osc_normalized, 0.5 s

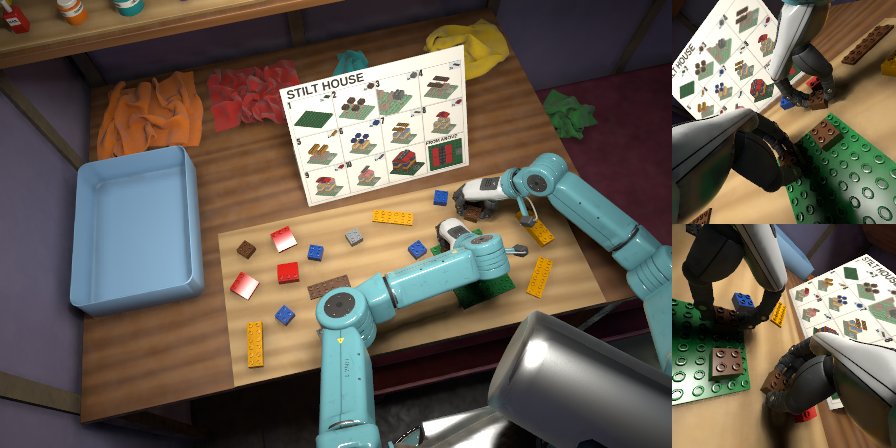R 615 -146 810, 0 0 -100, 57 82 0, 29, tips 15 24 125, 24 68 126, 6 68 125. L 529 -65 819, 0 0 -100, -98 -20 0, 25, tips 15 -26 124, 24 -66 125, 7 -67 125. Base. Camera 114 217 1851, 46 -4 -89, -20 -98 -7

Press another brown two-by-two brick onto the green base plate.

[0.000, 0.000, 0.000, 0.000, 0.000, 0.000, 0.78, 0.024, 0.208, -0.102, -0.016, -0.085, -0.042, -0.006, -0.079, -0.050, 0.001, 0.007, -0.058, 0.000, 0.000, 0.000, 0.79, 0.000, 0.000, 0.000, 0.000, 0.000, 0.000, 0.000, 0.000, 0.000, 0.000, 0.000, 0.000]
